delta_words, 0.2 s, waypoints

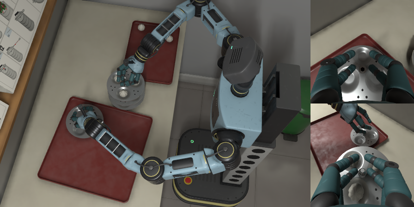R -106 1479 830, -55 71 -45, -63 0 78, 9, tips 19 -13 131, 19 12 130, -19 18 131, -19 -18 131. L -296 1572 706, -42 67 61, 82 0 57, 29, tips 19 22 131, 19 -23 131, -19 -23 131, -19 23 131. Base. Camera 2390, 2 90 44, 100 -3 0

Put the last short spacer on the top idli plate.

R down 1 open 22t500489501i500512501m500505501r500495501 L right 0t500500500i500501500m500500500r500500501 B500500500
